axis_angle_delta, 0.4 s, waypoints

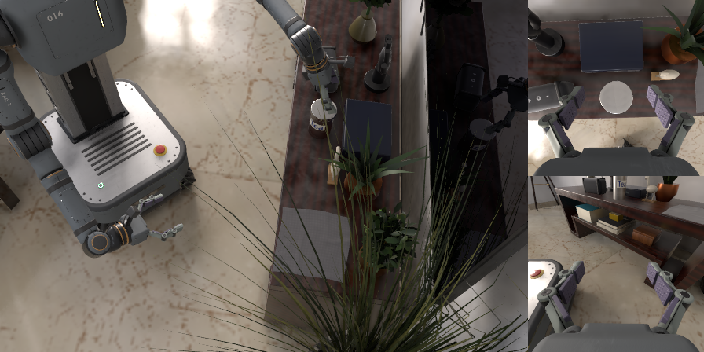R 444 -10 420, 4 96 -28, 100 -4 0, 100. L 496 537 599, 33 32 -89, 70 -72 0, 100. Camera 1077 -235 1810, -36 32 -88, 61 79 4

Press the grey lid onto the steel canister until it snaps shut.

done
